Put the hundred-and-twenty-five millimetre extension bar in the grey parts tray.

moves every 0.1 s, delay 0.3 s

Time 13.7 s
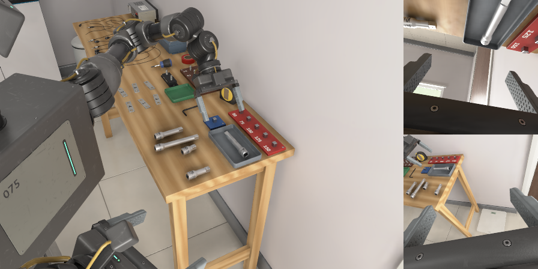C540 R493609321555546570577506436110e440605220 L521650454530573438590500543110e446618520

hold
hold
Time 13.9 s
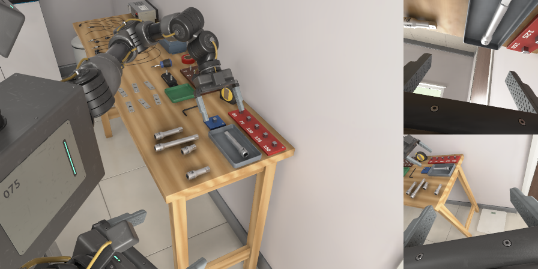C540 R493610321555546570577506436110e440605220 L521650454530573438590500543110e446618520

hold
hold
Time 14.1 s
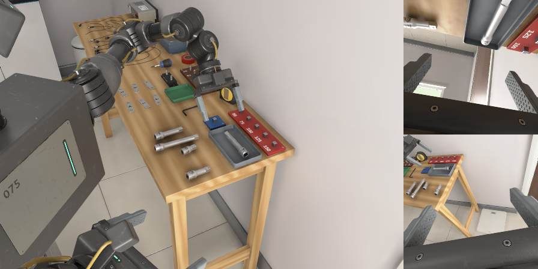C540 R493609321555546570577506436110e440605220 L521650454530573438590500543110e446618520

hold
hold
